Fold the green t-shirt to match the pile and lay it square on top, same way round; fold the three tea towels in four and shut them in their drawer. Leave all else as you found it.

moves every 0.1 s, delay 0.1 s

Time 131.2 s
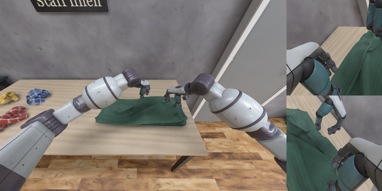C543 R544621366499600501445499584036t521530653i530586654m506586654e637604271 L497624384501600503452503412036t521470653i530414654m506414654e385597301 E500543

R460501525501500500500 L452504483
R458500526 L452504483499501500500e459490469
R457500526 L453504483e460488469
R456500526 L454504484e463488468
R456501526 L457505484e467488468
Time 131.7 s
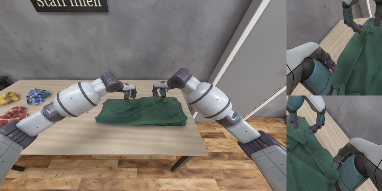C543 R522621380499600501445499584036t521530653i530586654m506586654e617609290 L471626375501600502451503413036t521470653i530414654m506414654e363592284 E500543

R455499526 L460504486499501500500
R456501523 L463505488
R458502521 L465506489
R459501520501501500500 L469505491
R459501518e466496519 L471506492499501500500
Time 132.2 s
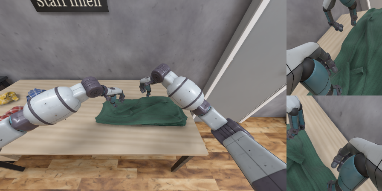C543 R499622392500600500445500584036t521530653i530586654m506586654e595609304 L451629368501600502450502413036t521470653i530414654m506414654e349586269 E500543

R459503516 L472506493
R459506515501501500500 L472506494
R459508513 L474507493500501500500
R458509512501501501500 L474507494
R458510511 L475508493
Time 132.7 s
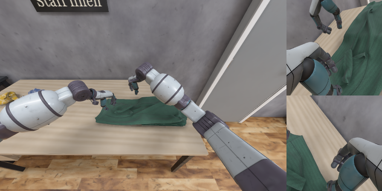C543 R476624401500600501446500584036t521530653i530586654m506586654e575607312 L436633365501600502449502414036t521470653i530414654m506414654e342580258 E500543

R457512510501501500500 L476508494
R457513509501502500500 L477509495
R456515507e464498506 L478510496500501499500
R456516506e464497504 L480510496e492488488
R456516506501501501500e462497502 L481510496
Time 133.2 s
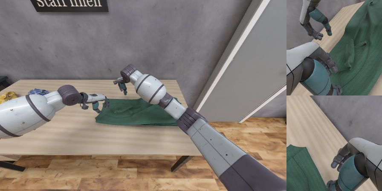C543 R453631405500600501448500585036t521530653i530586654m506586654e554605316 L424637362501600501448502415036t521470653i530414654m506414654e337574250 E500543

R455517505e461497500 L483509497
R456518503501501500500e465491503 L485511497500501500500
R459517502e474482508 L487510499
R465514502501501501500e481477511 L489508500
R475512502501501501500e487480509 L494507500
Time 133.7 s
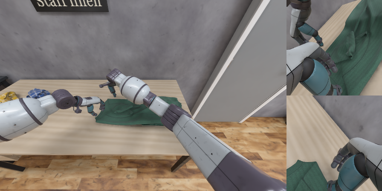C543 R429639407501600501449500586036t521530653i530586654m506586654e537598320 L416643361501600502447502415036t521470653i530414654m506414654e335572246 E500543

R483507501e491484507 L497504500
R492504500e497491504 L499502500
R498502500
hold
hold
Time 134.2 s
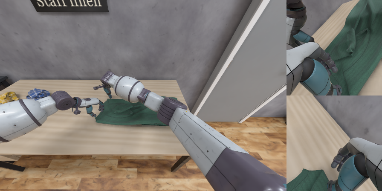C543 R423642408500600502450499586036t521530653i530586654m506586654e534593322 L414644361501600502447502415036t521470653i530414654m506414654e335572246 E500543

R499502498500501500500 L500501497t500498500
R498503496500503500500e502497502 L501502494t501493499i500503500m500502500
R497505493499505500500e502495503 L501503492500499500500t500498500i500501500m500501500
R498506493499506500500e501496502 L501503490t500496499i500502500m500501500
R498508493499506500500e499498500 L502505490500499501500t499502500m500501500
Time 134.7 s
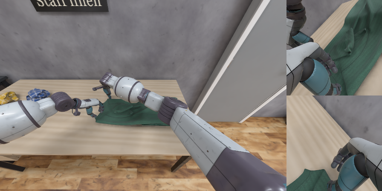C543 R422644405500600501454499589036t521530653i530586654m506586654e534592322 L414645358501600502448502415031t522466653i530415654m506415654e334570244 E500543

R498509494499506500500e499498500 L502506492500498501500
R498511494499506500500e498498500 L501508494
R499512495500505500500e499498501 L500508495
R499510497500504500500e499497501 L500508497t500501500i500499500
R499509498e499497502 L500508498
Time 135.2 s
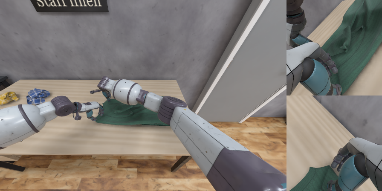C543 R421649403499600500464500593036t521530653i530586654m506586654e534591323 L415649354500600502449502414031t521468653i530416654m506416654e334571242 E500543

R499507499500501500500e499495502 L500507499
R500505499500501500500e500495502 L500505500
R500502500e500496502
hold
R500500500
